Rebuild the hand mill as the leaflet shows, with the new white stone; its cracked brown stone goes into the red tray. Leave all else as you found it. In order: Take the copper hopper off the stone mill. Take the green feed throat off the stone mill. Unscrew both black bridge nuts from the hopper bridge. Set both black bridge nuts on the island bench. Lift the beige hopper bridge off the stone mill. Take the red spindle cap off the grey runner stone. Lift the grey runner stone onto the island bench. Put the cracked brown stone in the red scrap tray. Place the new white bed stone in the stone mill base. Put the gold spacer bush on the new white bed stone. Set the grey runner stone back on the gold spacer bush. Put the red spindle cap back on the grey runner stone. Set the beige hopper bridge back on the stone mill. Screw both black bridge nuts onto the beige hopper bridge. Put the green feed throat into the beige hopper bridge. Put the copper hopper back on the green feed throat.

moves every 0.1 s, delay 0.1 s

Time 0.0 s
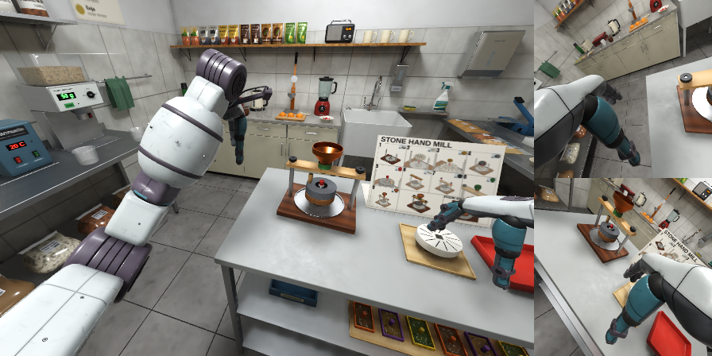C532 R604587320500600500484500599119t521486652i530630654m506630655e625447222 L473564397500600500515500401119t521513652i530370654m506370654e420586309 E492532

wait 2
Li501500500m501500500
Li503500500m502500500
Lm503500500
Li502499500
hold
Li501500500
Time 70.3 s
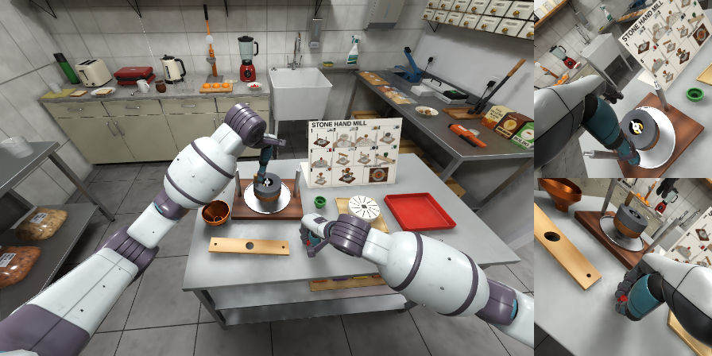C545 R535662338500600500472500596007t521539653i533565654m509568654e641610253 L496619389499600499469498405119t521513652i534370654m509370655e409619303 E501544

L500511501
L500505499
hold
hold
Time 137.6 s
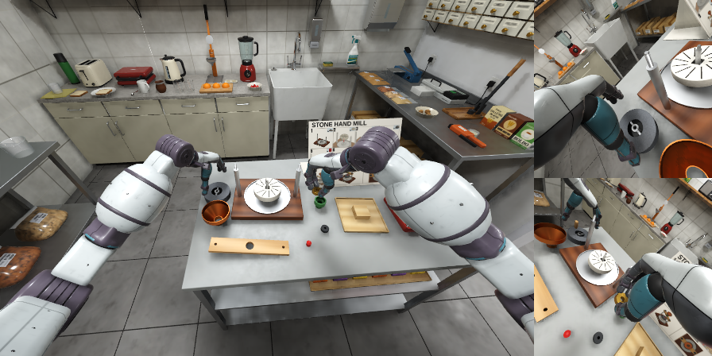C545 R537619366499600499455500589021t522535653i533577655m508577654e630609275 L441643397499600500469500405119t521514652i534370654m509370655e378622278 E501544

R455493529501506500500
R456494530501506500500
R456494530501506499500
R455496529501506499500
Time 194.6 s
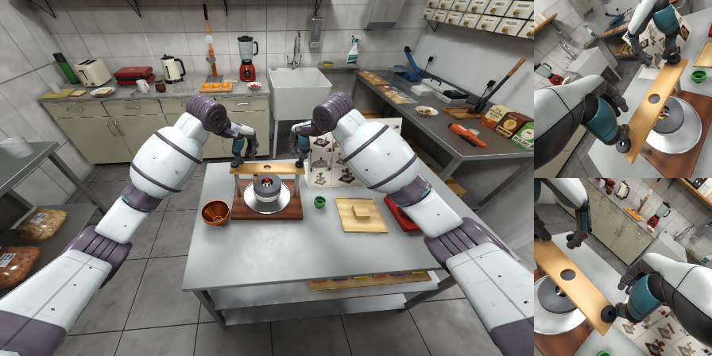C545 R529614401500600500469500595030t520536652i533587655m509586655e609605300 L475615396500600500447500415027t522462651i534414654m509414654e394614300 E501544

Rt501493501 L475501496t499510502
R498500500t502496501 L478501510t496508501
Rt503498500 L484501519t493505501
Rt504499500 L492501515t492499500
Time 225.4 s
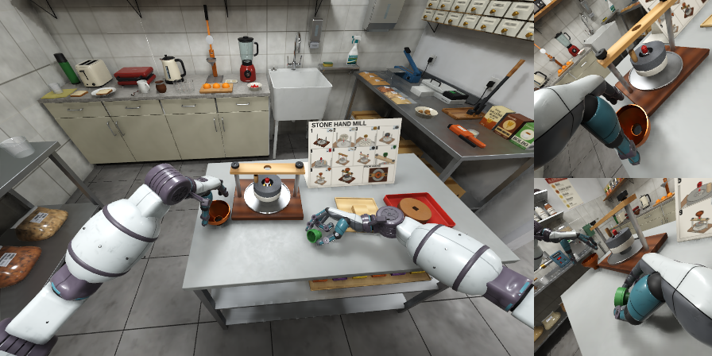C545 R541662345423547457452500588023t522529653i522590654m509555579e646606249 L448644362500600500470500405119t522512652i534373655m509372655e370628255 E501544

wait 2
Rt500510498i501490498
R500501500t500501500i500499500
Rt500499500i500501500
R500500499
Rt500499500i500501500
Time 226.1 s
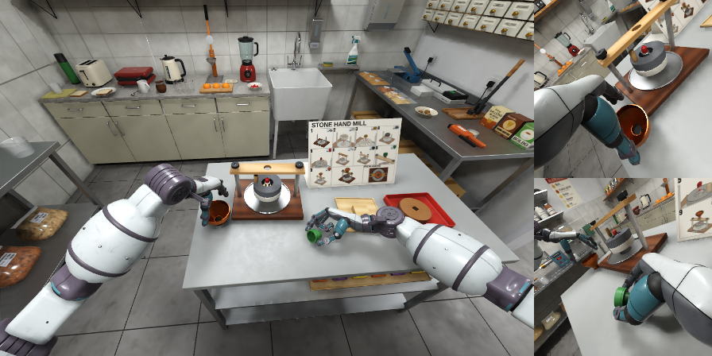C545 R542662345423547457452500588026t522527653i522592654m509555579e646606249 L448644362500600500470500405119t522512652i534373655m509372655e370628255 E501544

hold
Rt500495500i500504500m500500501
R502499501t500489500i500509500m500499507
R509494505m500498509
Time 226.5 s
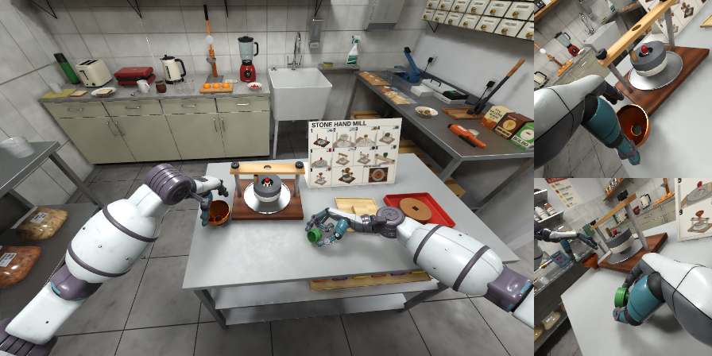C545 R542662344423547457452500588030t521524653i522595654m509555579e646605249 L448644362500600500470500405119t522512652i534373655m509372655e370628255 E501544

R516489509i500504500m500499509
R516485509502501495500m500501507
R511484506505502489500
R502484501506503485500m500501503
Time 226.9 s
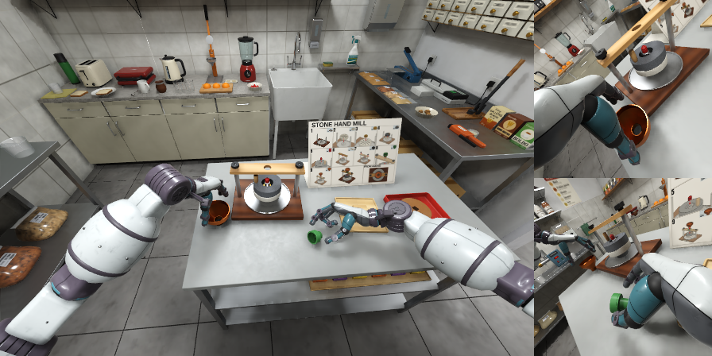C545 R547657347425552459453501588041t522516653i522601654m509554591e648602249 L448644362500600500470500405119t522512652i534373655m509372655e370628255 E501544

R496487497506503483500
R493488496507503483500
R493488496507503483500
R493488496507503484500
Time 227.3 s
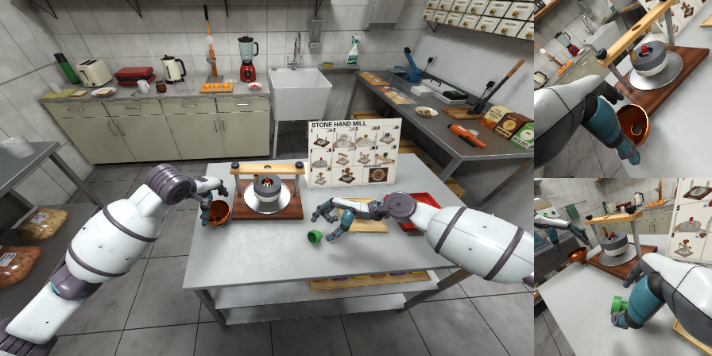C545 R546652347439572468457503590042t522516653i522601654m509555593e655589251 L448644362500600500470500405119t522512652i534373655m509372655e370628256 E501544

R493488496507503484500
R493489495507503483500
R493490496507503483500
R493489496507503483500e498498508
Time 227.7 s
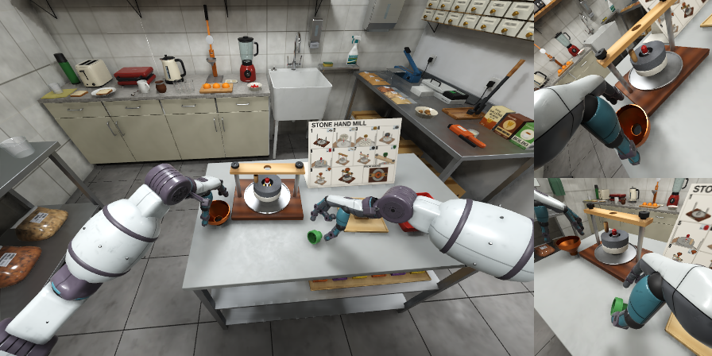C545 R544648346457588479463504593042t522516653i522601654m509555593e658581252 L448644362500600500470500405119t522512652i534373655m509372655e370628255 E501544

R492490496507503483500e496502511
R492490497507503483500
R492491496507503483500
R492490497507503484500
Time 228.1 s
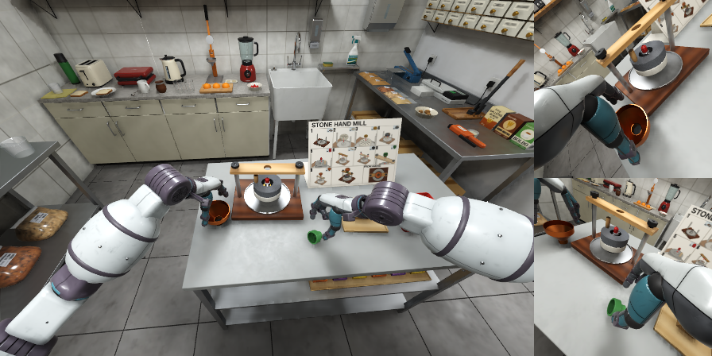C545 R542644344479597491468502595042t522516653i522601654m509555593e656582256 L448644362500600500470500405119t522512652i534373655m509372655e370628255 E501544

R493492497506502485500
R495495497504502488500
R496496498503501492500
hold
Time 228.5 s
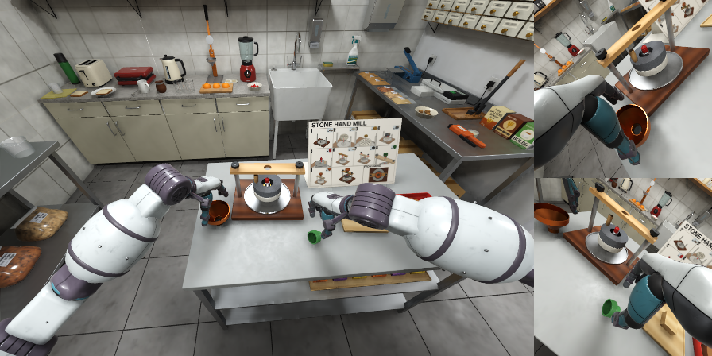C545 R540641343498600499473500596042t522516653i522601654m509555593e652587263 L448644362500600500470500405119t522512652i534373655m509372655e370628255 E501544

hold
hold
hold
hold
R498502499501498496500
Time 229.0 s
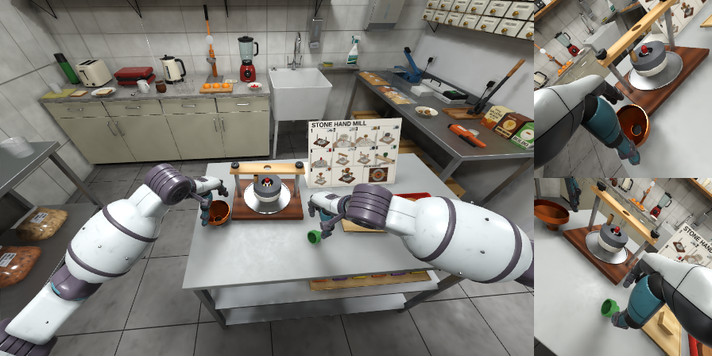C545 R540640343500600500472500596042t522516653i522601654m509555593e650588264 L448643362500600500470500405119t522512652i534373655m509372655e370628255 E501544

R495504497503497492500
R492507495505495489500
R491508495506493486500
R491509494507492485500
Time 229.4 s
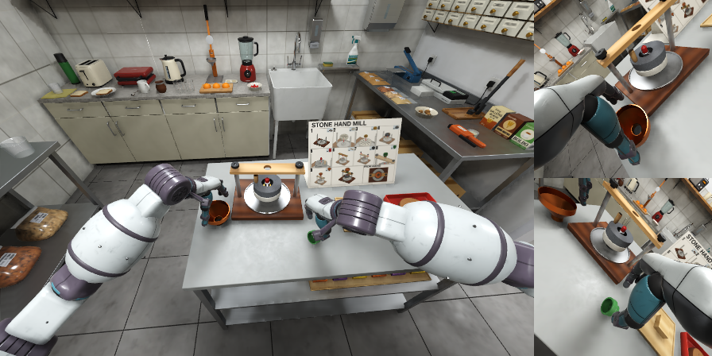C545 R538643342512599506467498594042t522516653i522601654m509555593e648591267 L448644362500600500470500405119t522512652i534373655m509372655e370628255 E501544

R490509493507492484500
R490510493507492484500
R491509494507493484500e483512516
R491509494507493485500
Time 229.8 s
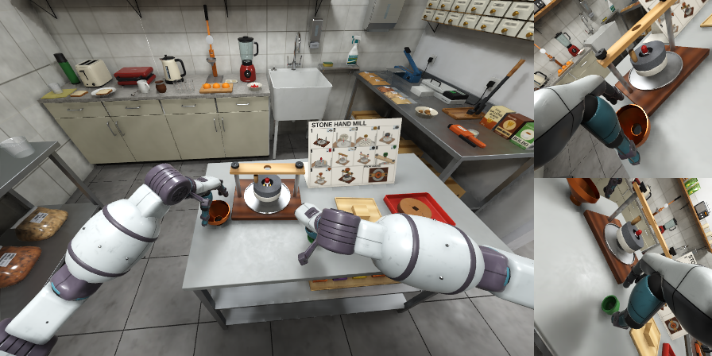C545 R535647340533592519455498589042t522516653i522601654m509555593e641597273 L448643362500600500470500405119t522512652i534373655m509372655e370628255 E501544

R492509495506493487500
R498512497503496492500
R503512501501499497500
R505512502
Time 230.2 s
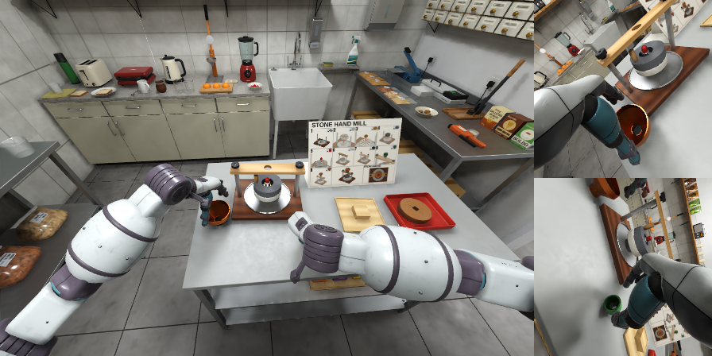C545 R534650339545585528449499586042t522516653i522601654m509555593e636602277 L448644362500600500470500405119t522512652i534373655m509372655e370628255 E501544

R504510502
hold
hold
hold
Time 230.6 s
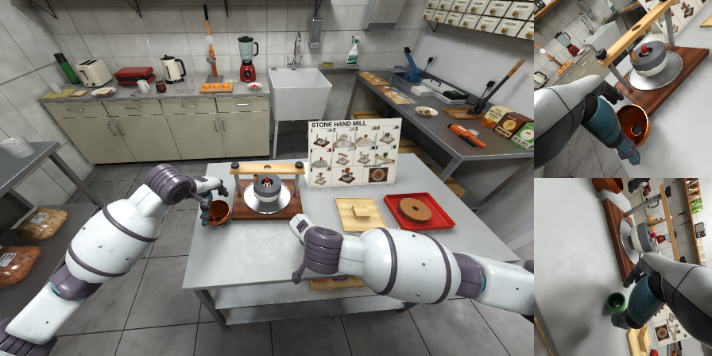C545 R535654340546585528449499586042t522516653i522601654m509555593e636602275 L448644362500600500470500405119t522512652i534373655m509372655e370628255 E501544

hold
hold
R503506502
R505512504
R506514505
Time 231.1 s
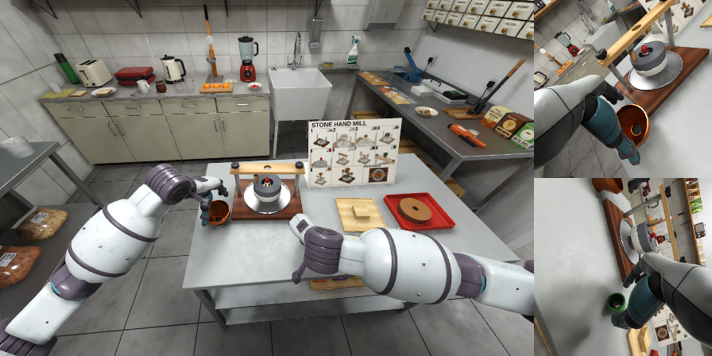C545 R535655340546585528449499586042t522516653i522601654m509555593e636602275 L448644362500600500470500405119t522512652i534373655m509372655e370628255 E501544

R506512504
R506510503
R505508503
hold
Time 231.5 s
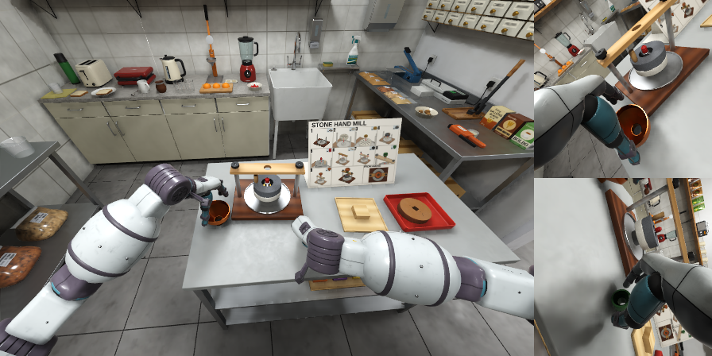C545 R538660342546585528449499586042t522516653i522601654m509555593e637603273 L448644362500600500470500405119t522512652i534373655m509372655e370628255 E501544

hold
R500500500
hold
Rt500502500i500498500
Rt500505500i500495500
Rt500509500i500492500
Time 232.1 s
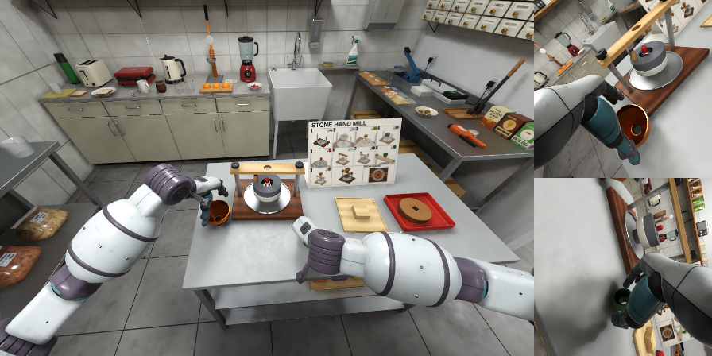C545 R539661342545585528449499586040t522516653i522599654m509555593e638603272 L448644362500600500470500405119t522512652i534373655m509372655e370628255 E501544

Rt500511500i500490500
Rt500510500i501489500
Rt500509500i501490500
Rt501503499i501495499m500500499
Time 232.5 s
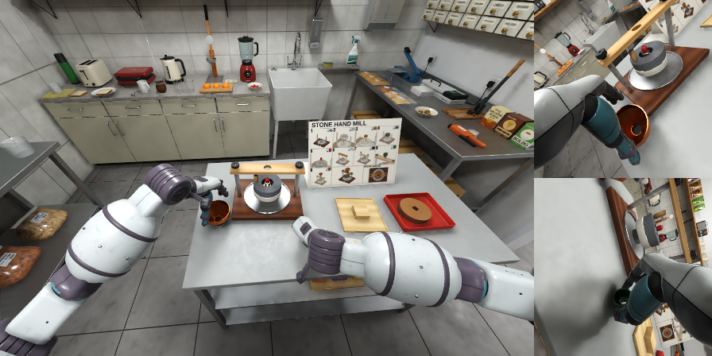C545 R539661342545585528449499586026t521526653i522590655m509555593e638603272 L448644362500600500470500405119t522512652i534373655m509372655e370628255 E501544

Rt501511497i501488497m500499496
Rt502519495i503481495
Rm500500496
Rt502521496i503480496m500500496
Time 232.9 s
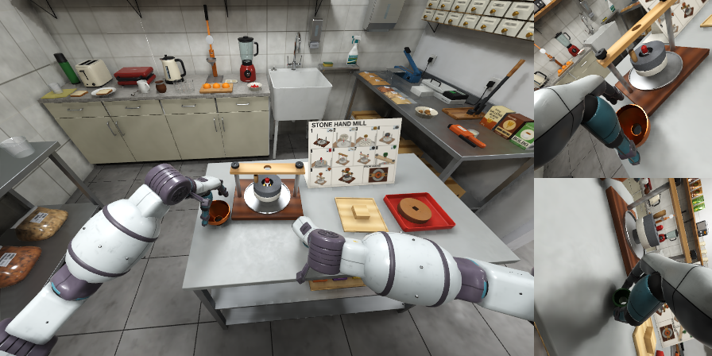C545 R539661342545585528449499586024t522527653i522588654m509554589e638603272 L448644362500600500470500405119t522512652i534373655m509372655e370628255 E501544

Rm500500496
Rm500500496
R500498500i503479495m500500496
R500488500e502493505
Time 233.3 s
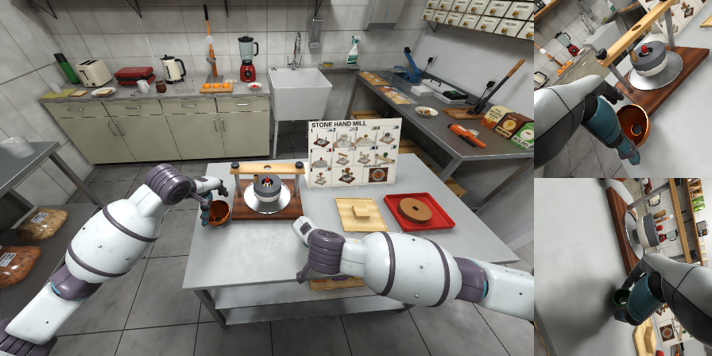C545 R539661342545585528449499586024t522527653i522589655m509554584e638602272 L448644362500600500470500405119t522512652i534373655m509372655e370628255 E501544

R501478501499500501500m500500496
R502478501496500507500
R502485501492500512500
R504491502490500515500m500502499
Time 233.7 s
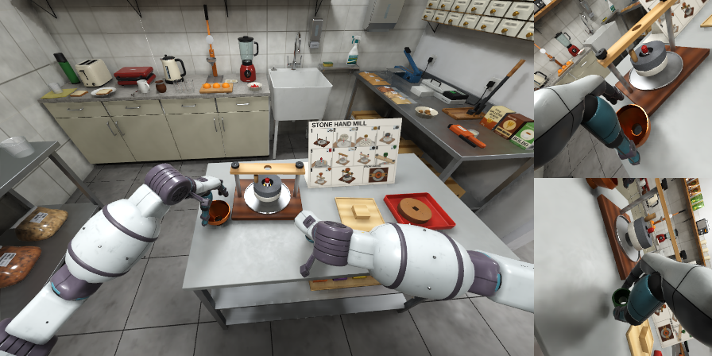C545 R539653342540588525449499586024t522527653i523589655m509554580e640598273 L448644362500600500470500405119t522512652i534373655m509372655e370628255 E501544

R504496503490499517500
R504499502489499517500
R504500502489500517500
R504500503490500517500
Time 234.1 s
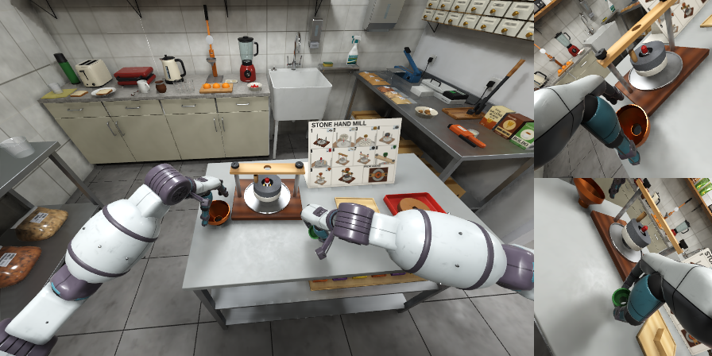C545 R539652343518598510448500585025t522527653i523589655m509556579e648590268 L448644362500600500470500405119t522512652i534373655m509372655e370628255 E501544

R505500502490500518500
R505500502490500518500
R505501502489500517500e511483491
R504501503489500517500
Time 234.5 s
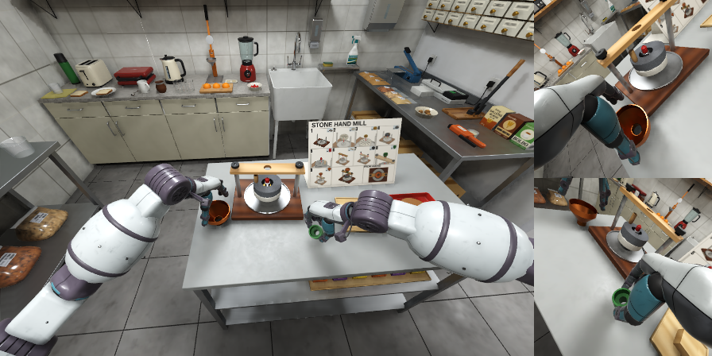C545 R540652343493600496447500585025t522527653i523589655m509556579e653583262 L448644362500600500470500405119t522512652i534373655m509372655e370628255 E501544

R504501503490500517500
R504502503490500517500
R505502503490500517500
R505503503490500517500
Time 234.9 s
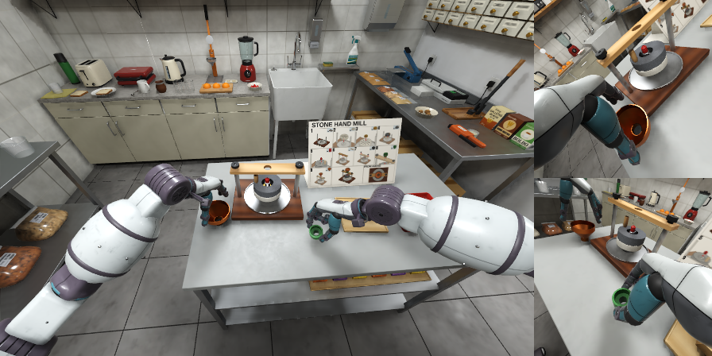C545 R541652343470593480447501585025t522527653i523589655m509556579e656579259 L448643362500600500470500405119t522512652i534373655m509372655e370628255 E501544

R504505502491500515500
R502511502494501510500
R500516501497501505500
R500512500499500502500
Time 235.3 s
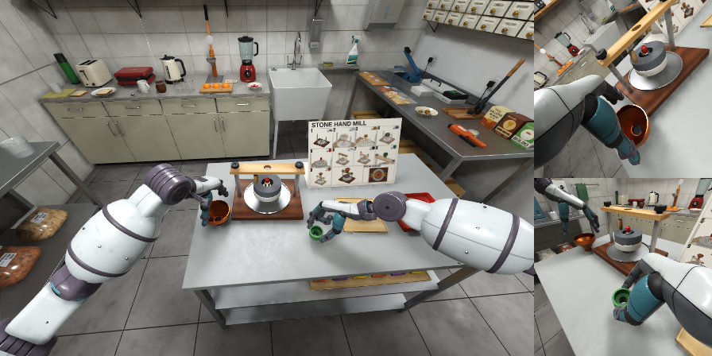C545 R541655344454584471447500585025t522527653i523589655m509556579e656580258 L448643362500600500470500405119t522512652i534373655m509372655e370628255 E501544

hold
R500500499500500500500
R500500499
hold
